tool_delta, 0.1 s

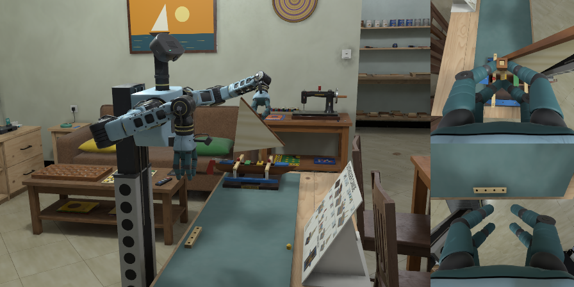R -103 424 1389, 0 100 0, -21 0 -98, 26, tips 19 -21 131, 19 21 131, -19 21 131, -19 -21 131. L 210 365 2108, -11 74 -66, -98 3 20, 9, tips 18 12 130, 19 -13 131, -19 -5 130, -19 5 130. Base. Camera 687, 0 23 97, 100 2 0

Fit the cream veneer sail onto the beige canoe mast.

R500500500500500500499i500500500m500500500r500499500 L495500505500500500491t500477488i500538473m500532475r500468475 B500500500
